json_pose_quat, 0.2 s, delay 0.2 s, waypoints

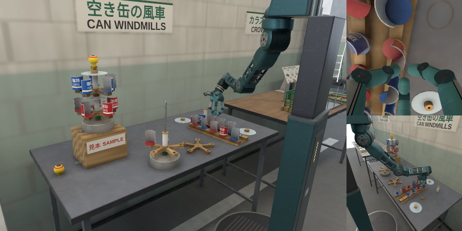R 500 -229 110, 0 1 -100, -41 -91 0, 14, tips 0 -16 152, 14 8 153, -13 8 153. Base. Camera -387 1195 643, 63 -71 -32, -74 -67 2
{"arm": {"position": [0.500, -0.229, 0.110], "rotation": [0.003, -0.978, 0.210, 0.003], "gripper": 0.014, "thumb": [0.000, -0.016, 0.152], "index": [0.014, 0.008, 0.153], "middle": [-0.013, 0.008, 0.153]}, "base": [0.000, 0.000, 0.000]}

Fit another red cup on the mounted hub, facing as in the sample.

{"arm": {"position": [0.500, -0.229, 0.100], "rotation": [0.002, -0.978, 0.208, 0.002], "gripper": 0.015, "index": [0.013, 0.008, 0.153], "middle": [-0.013, 0.007, 0.152]}, "base": [0.000, 0.000, -0.001]}
